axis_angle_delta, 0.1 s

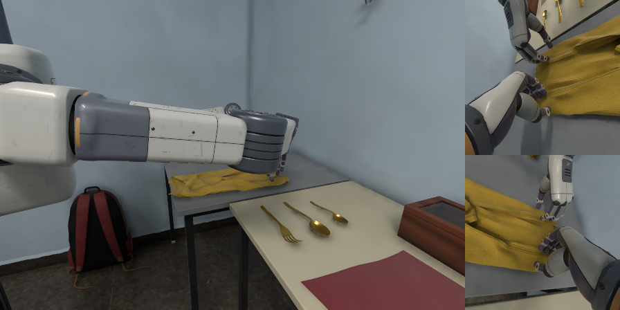R 704 -48 814, 0 0 -100, 58 81 0, 27, tips 15 26 125, 21 68 125, 4 68 125, -12 68 122, -28 70 109. L 742 93 813, 16 4 -99, -25 97 0, 28, tips 15 -26 124, 21 -68 125, 4 -68 125, -12 -68 122, -28 -70 109. Camera 144 -613 1142, 54 78 -31, 82 -57 0

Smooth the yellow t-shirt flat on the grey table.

right position: 0.0 0.0 -0.8; rotation: 0.07 -0.54 -0.84 0.2; gripper: 2.7; thumb: 0.0 0.0 0.0; index: 0.0 0.0 0.0; middle: 0.0 0.0 0.0; ring: 0.0 0.0 0.0; little: 0.0 0.0 0.0
left position: 0.0 -0.1 -0.8; gripper: 2.7; thumb: 0.0 0.0 0.0; index: 0.0 0.0 0.0; middle: 0.0 -0.1 0.0; ring: 0.0 0.0 0.0; little: 0.0 0.0 0.1
